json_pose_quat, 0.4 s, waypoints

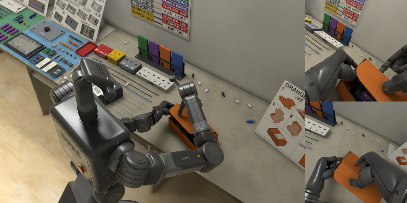R 487 36 936, -28 18 -94, 96 9 -27, 32, tips 15 15 124, 15 79 125, 6 44 74, -10 40 66, -21 39 59. L 505 99 871, 78 -47 -42, -55 -83 -8, 0, tips 17 -37 125, 16 -56 127, 7 -44 67, -10 -42 59, -22 -40 53. Base. Camera -350 -838 2299, 41 55 -73, 78 -63 -3
{"right": {"position": [0.487, 0.036, 0.936], "rotation": [0.169, -0.675, -0.718, 0.031], "gripper": 0.032, "thumb": [0.015, 0.015, 0.124], "index": [0.015, 0.079, 0.125], "middle": [0.006, 0.044, 0.074], "ring": [-0.010, 0.040, 0.066], "little": [-0.021, 0.039, 0.059]}, "left": {"position": [0.505, 0.099, 0.871], "rotation": [0.122, 0.801, -0.262, 0.525], "gripper": 0.000, "thumb": [0.017, -0.037, 0.125], "index": [0.016, -0.056, 0.127], "middle": [0.007, -0.044, 0.067], "ring": [-0.010, -0.042, 0.059], "little": [-0.022, -0.040, 0.053]}, "base": [0.000, 0.000, 0.000]}

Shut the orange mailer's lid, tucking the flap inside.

{"right": {"position": [0.481, 0.044, 0.932], "rotation": [0.170, -0.701, -0.693, 0.022], "thumb": [0.015, 0.014, 0.125], "ring": [-0.010, 0.041, 0.065]}, "left": {"position": [0.482, 0.102, 0.877], "rotation": [0.142, 0.790, -0.293, 0.519], "gripper": 0.008, "thumb": [0.016, -0.028, 0.124], "index": [0.015, -0.068, 0.125], "middle": [0.007, -0.043, 0.070], "ring": [-0.010, -0.042, 0.061], "little": [-0.022, -0.040, 0.055]}}
